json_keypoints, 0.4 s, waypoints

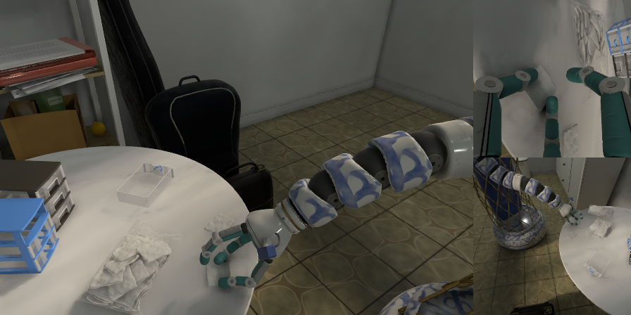R 624 43 26, 74 30 -60, 60 -69 40, 42, tips 0 -29 147, 26 15 147, -25 14 147. Camera 514 451 529, 16 -83 -54, -98 -19 0
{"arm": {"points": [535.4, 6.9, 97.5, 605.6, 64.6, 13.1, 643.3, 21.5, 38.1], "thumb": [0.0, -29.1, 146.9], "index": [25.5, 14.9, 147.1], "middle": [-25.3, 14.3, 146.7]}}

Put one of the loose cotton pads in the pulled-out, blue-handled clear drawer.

{"arm": {"points": [533.0, 7.0, 93.2, 608.1, 59.0, 12.0, 635.9, 27.1, 30.5], "thumb": [0.0, -20.0, 146.7], "index": [17.8, 10.3, 147.0], "middle": [-18.3, 10.3, 146.6]}}
